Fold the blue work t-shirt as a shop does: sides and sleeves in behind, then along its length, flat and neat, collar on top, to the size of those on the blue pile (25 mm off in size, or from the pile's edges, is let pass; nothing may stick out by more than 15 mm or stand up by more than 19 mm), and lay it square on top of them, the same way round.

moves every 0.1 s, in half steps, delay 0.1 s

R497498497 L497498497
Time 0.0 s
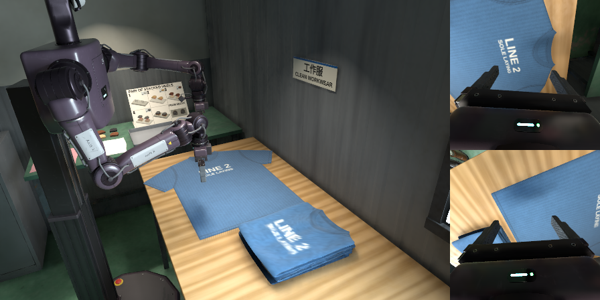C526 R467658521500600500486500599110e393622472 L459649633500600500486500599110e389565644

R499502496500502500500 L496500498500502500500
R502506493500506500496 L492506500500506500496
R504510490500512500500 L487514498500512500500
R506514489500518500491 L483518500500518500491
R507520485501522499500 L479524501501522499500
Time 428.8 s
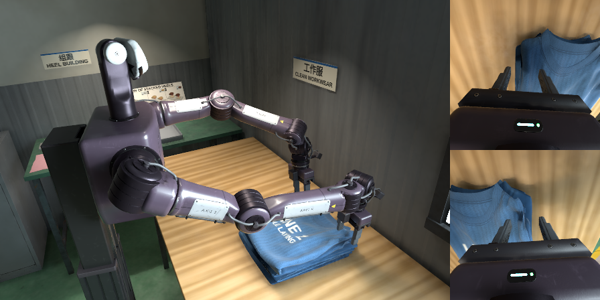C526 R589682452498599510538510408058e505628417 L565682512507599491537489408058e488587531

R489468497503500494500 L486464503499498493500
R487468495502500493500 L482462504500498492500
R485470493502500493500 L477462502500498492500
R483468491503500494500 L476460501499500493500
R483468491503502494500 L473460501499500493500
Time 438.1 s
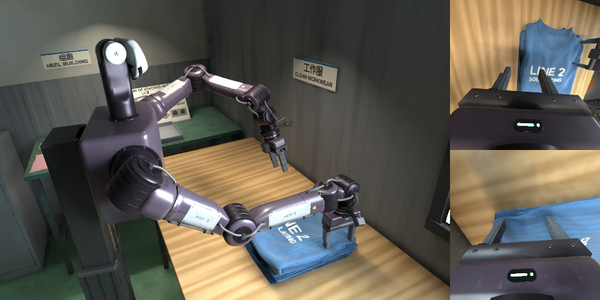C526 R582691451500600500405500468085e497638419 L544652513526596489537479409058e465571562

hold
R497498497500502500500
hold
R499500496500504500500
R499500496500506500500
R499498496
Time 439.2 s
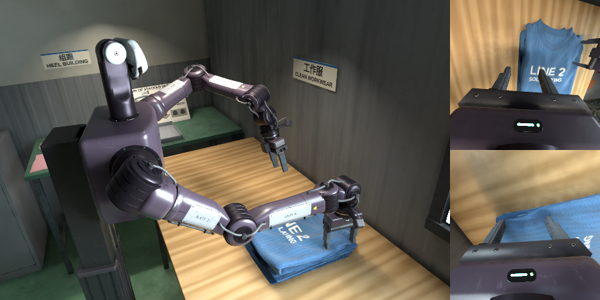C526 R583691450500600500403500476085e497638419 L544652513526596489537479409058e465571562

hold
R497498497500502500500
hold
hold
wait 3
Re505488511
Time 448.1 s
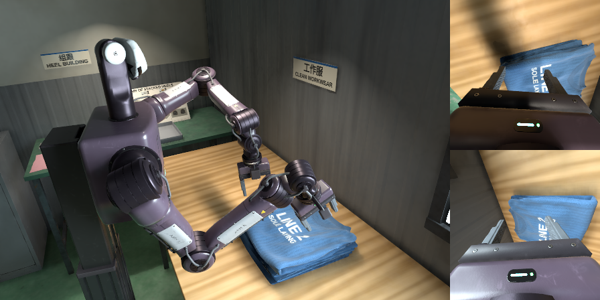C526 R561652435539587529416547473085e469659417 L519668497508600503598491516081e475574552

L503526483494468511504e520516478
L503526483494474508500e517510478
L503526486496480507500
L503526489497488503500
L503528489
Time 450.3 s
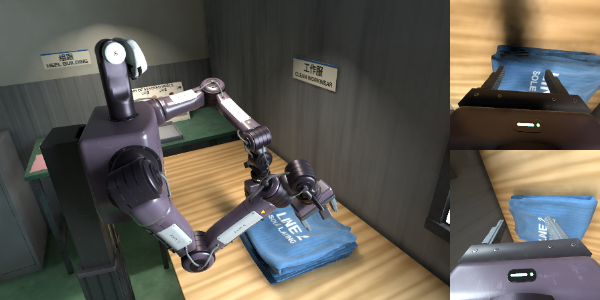C526 R561652435539587529416547473085e469659417 L522682491500600500593500538085e481582545

L499506499
L499510499
L497512500501500501500
L497512500
L499514499
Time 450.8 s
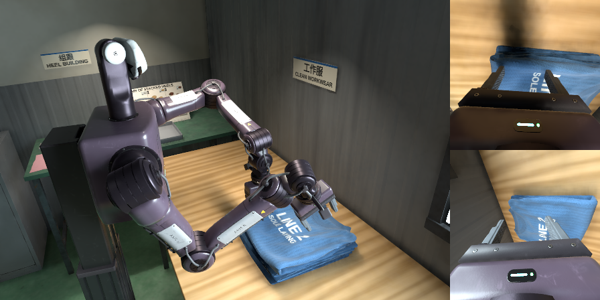C526 R561652435539587529416547473085e469659417 L522685491500600500593500538085e482584544

L497514500
L497512500
L497512500
L497510500
L499508499
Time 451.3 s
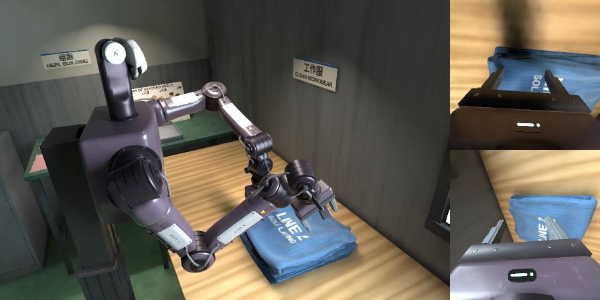C526 R561652435539587529416547473085e469659417 L522689491499600500593500538085e483586544

L497506500
hold
L497502503
L497502506
L496502507
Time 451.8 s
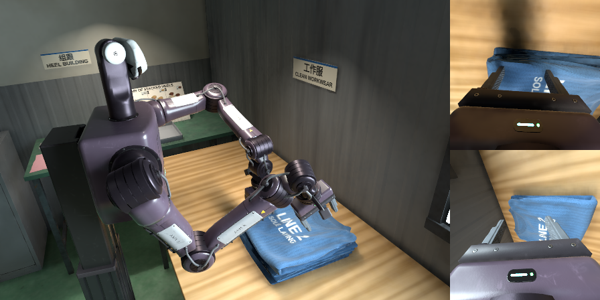C526 R561652435539587529416547473085e469659417 L522690491500600500593500538085e483587544

L494500506
L494500506
L497502506
L497502503
L497502503
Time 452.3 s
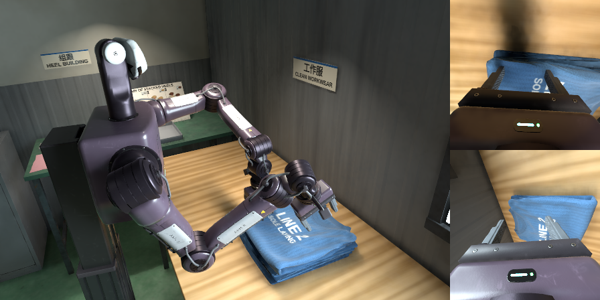C526 R561652435539587529416547473085e469659417 L521691493500600500593500538085e482587545

L497502500
L497504500
hold
L497502500
hold
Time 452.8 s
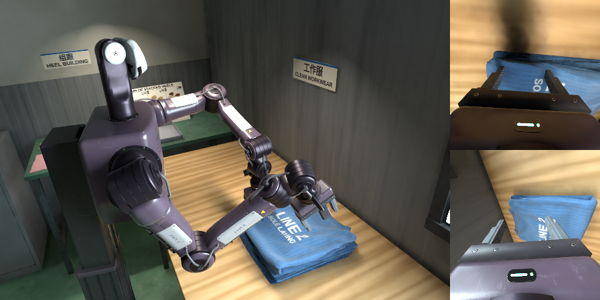C526 R561652435539587529416547473085e469659417 L521692493500600500593500538085e482587545

L497502500
hold
hold
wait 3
L499496501
L499490501
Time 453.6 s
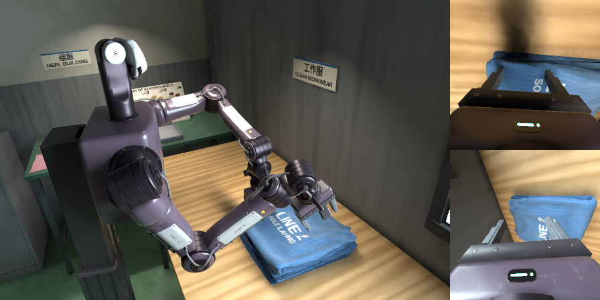C526 R561652435539587529416547473085e469659417 L521692493500600500593500538085e482587545

L497486500
L499482499
L499478499
L497476500500498500500e500484497
L497478500
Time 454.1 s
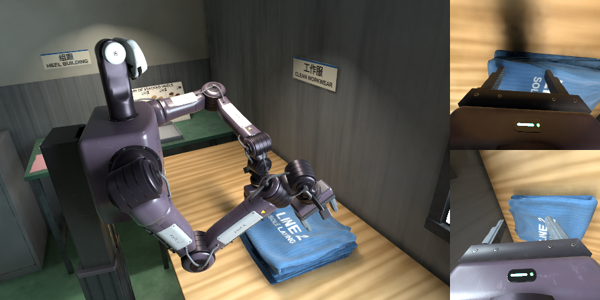C526 R561652435539587529416547473085e468659417 L521688493500600500593500538085e481584546

L499478499
L499478499
L497476500
L497476500
L499478501
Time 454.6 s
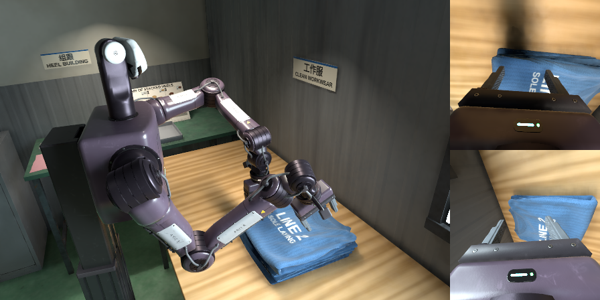C526 R561652435539587529416547473085e468659417 L521681493500600500592500538085e480581546

L499480499
L499480499
L497484500
L497488500
hold
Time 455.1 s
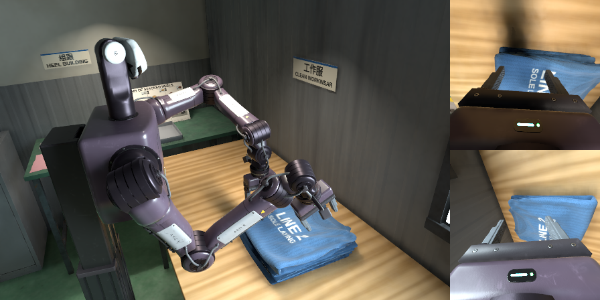C526 R561652435539587529416547473085e468659417 L521677493500600500592500538085e480579547

hold
hold
R496502498499500501500 L503498500
R494506500 L507498502
R492510500499500501500 L510500504501500499500
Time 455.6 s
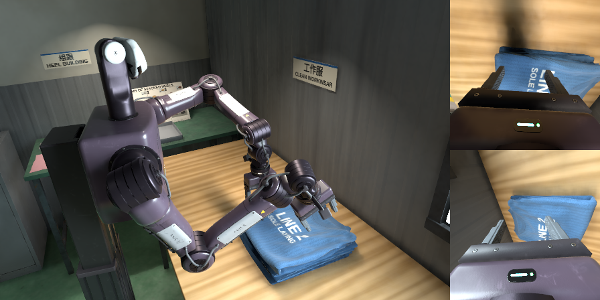C526 R561652435538588529415546473085e468659416 L522676493500600500592500538085e480579547

R492512500497500503500 L514500506
R490516498496498504500 L517498506
R489520500496498504500 L520498506
R489522500496500504500 L524500508
R487524498494500506500 L525500509
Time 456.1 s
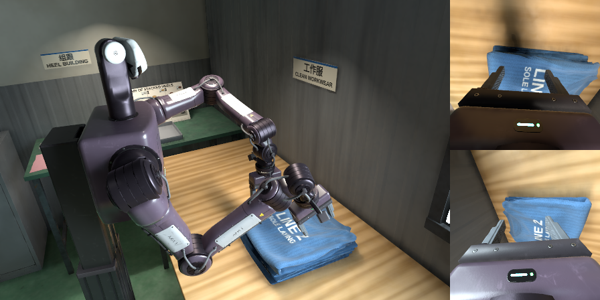C526 R559658435535590526414542471085e466660414 L528676495500600501592500538085e481579545

R484526498496498507500 L529500511
R483526500494498508500 L532498511e509500483
R483528500493500507500 L532498511499502499500e510498479
R482528498493500507500 L535500511
R482528498493498507500 L534500512
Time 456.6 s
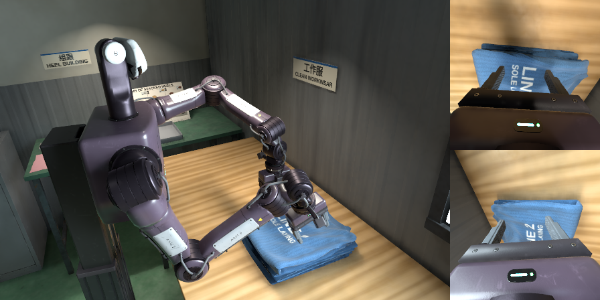C526 R555666435528594520412534467085e464662411 L538677498500600500593500538085e483579541

R482528498493498507500 L532500511
R482526498493500510500 L532502511
R482524498493500510500 L532502511
R482524498493500507500 L534504512
R480522497493498507500 L535506514
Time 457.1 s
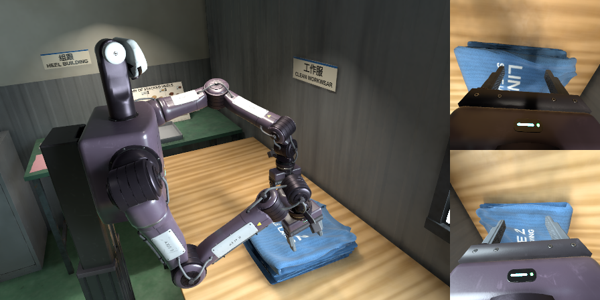C526 R550673435521597514410524465085e462663407 L548678501500600500593500538085e486581535

R479522498494498508500 L534508512
R480520497494500508500 L531508512
R482520498493500507500 L528510512
R484520498493500507500 L525510509
R487518498491500508500 L517510506
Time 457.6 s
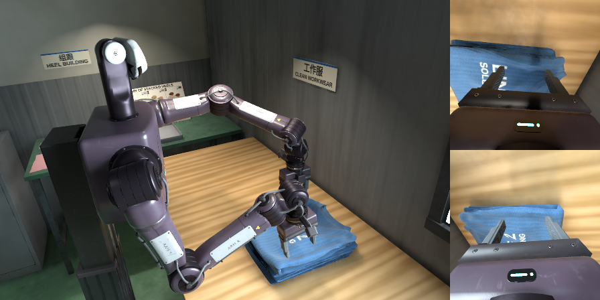C526 R546680434513599507408515463085e460664404 L557681505500600500593500538085e489586527

R487516498493500507500 L510510504
R490516498496500507500 L503514503
R492516500497500506500 L499516501
R496514501498500504500 L499516501
R494516500498500504500 L497518500
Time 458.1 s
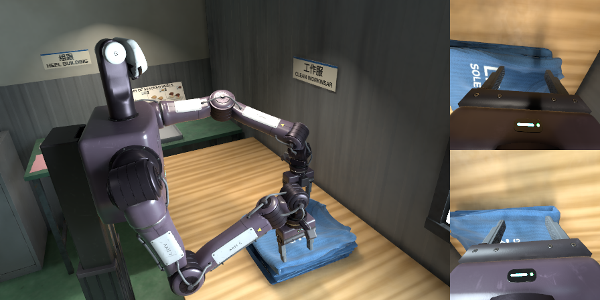C526 R544684434507600503408508462085e461664403 L559685505500600500593500538085e490589524

R494514500498500504500 L497518500
R494514500498500504500 L497516500
R496512501498500504500 L496514501
R497510500 L496512501
R497506500499500501500 L497508503
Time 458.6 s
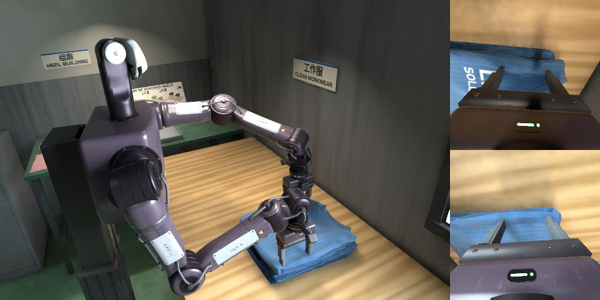C526 R543688434503600502407504462085e461664403 L559690505500600500593500538085e490592522

R496506498 L494504503
R497506500 L493502504
R497506500 L493502507
R497504500 L493502507
R497504500 L494500506
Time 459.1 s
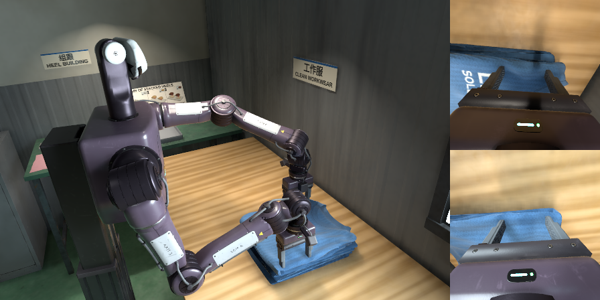C526 R543690434503600501407503462085e461664403 L559691506500600500593499538085e490593523

R499504501 L494500506
hold
R499502499 L496500501
R499502499 L496502501
R497502500
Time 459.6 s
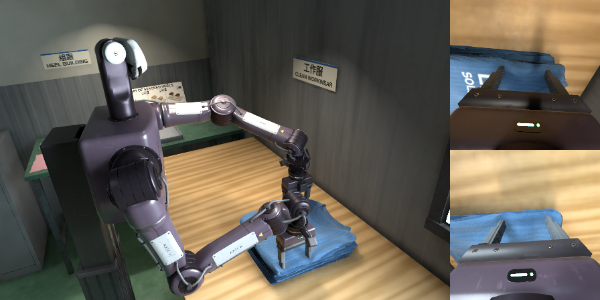C526 R543691434503600501407503462085e460664403 L558691507500600500593500538085e490593524

hold
R497502500 L496502498
hold
L496500501
L496500501
hold
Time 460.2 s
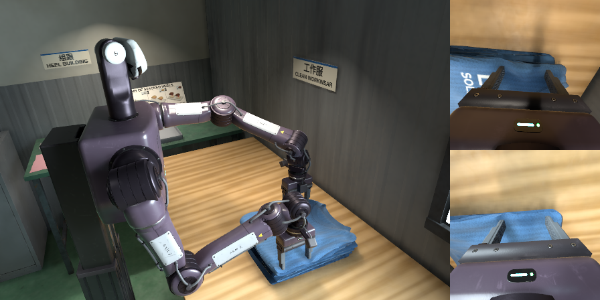C526 R543692434503600501407503462084e460664403 L558692507501600500593499538085e490593524

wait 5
R499500501
L494500503
R499500501
R499500501
hold
hold
hold
Re513496493
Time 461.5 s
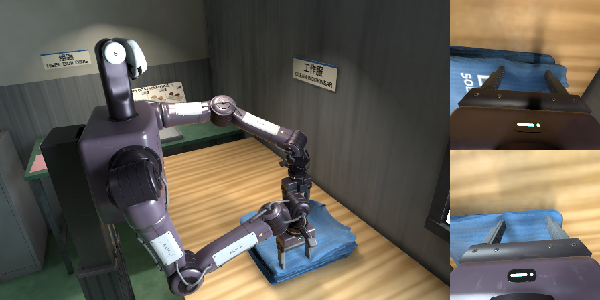C526 R543692434503600501407503462085e460664403 L558692507501600500593499538085e490593524

Re516496488
R499500501500500500500 L494498500
R499498501
R499494501 L496496501
R500492500501500499500 L497492500
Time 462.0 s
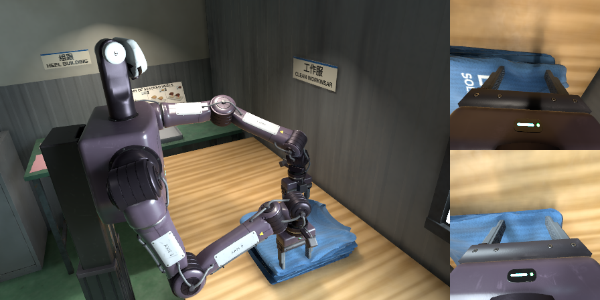C526 R543692434502600501407503462085e462664401 L558692507501600500593499538085e490593524

R500490500502500496500 L496488498
R499486501502500496500 L496486498
R499482501502500496500 L496482501
R500478500503500494500e509498495 L496476501
R500476500503500494500e510498496 L496472501
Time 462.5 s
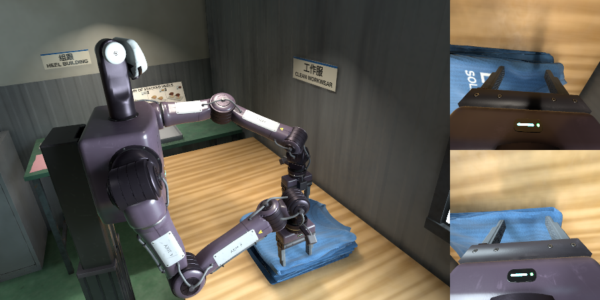C526 R544688434506600503408507462085e462664400 L558688507501600500593499538085e490591525

R501472501502500496500 L494472500
R501468501503500494500 L494468500e501478501
R504464502507500490500 L494464500499500496500
R508462503513502488500 L492460500496500493500
R511458503514502486500 L484456498495500491500
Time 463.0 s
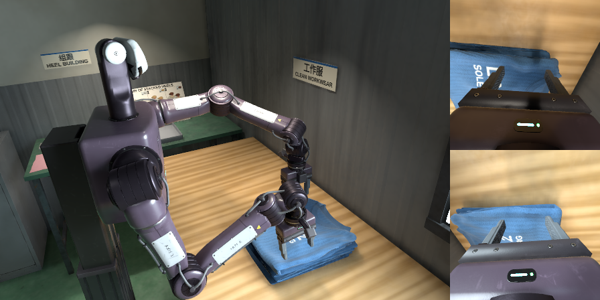C526 R546679435514599509408516464085e462664401 L557679507503600499593497538085e488583531

R516454502513500485500 L480450497495498491500
R520452503513500485500 L476444495495498491500
R521450502514502486500 L475444494496500493500
R524448502516502485500 L475444494494500494500
R524448502514502486500 L473444495493500493500
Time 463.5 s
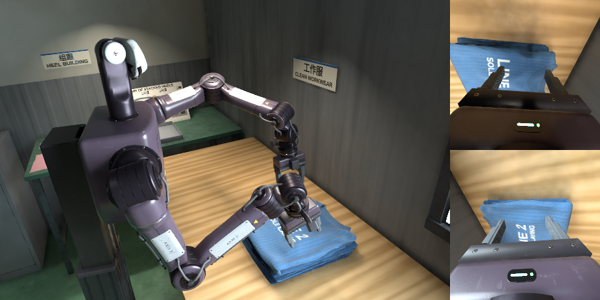C526 R551667435526594521411532467085e462663406 L552665506511599495592492538085e482576542

R521450502513502488500 L473446495495500491500e471472533
R520454500514502489500 L475450497495498491500
R520456500514502492500e525486523 L476452495493498490500
R520456500513502493500 L476452495493498490500
R521456499513502496500 L473452495493498490500
